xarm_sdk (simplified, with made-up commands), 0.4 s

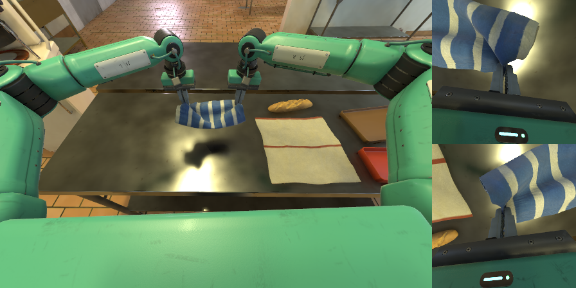R 617 -108 177, -1 9 -100, 1 100 9, 3. L 621 107 177, -1 -7 -100, 0 100 -7, 5. Base. Camera 129 -1 584, 57 -2 -82, -3 -100 0
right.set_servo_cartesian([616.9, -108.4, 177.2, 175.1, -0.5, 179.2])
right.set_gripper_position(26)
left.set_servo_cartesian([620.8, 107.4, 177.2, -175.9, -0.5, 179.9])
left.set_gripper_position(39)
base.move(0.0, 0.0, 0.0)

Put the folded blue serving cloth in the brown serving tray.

right.set_servo_cartesian([616.8, -108.6, 177.2, 175.2, -0.5, 179.2])
right.set_gripper_position(4)
left.set_servo_cartesian([620.7, 107.3, 177.3, -176.0, -0.5, 179.9])
left.set_gripper_position(0)
base.move(-1.1, -34.2, -0.1)
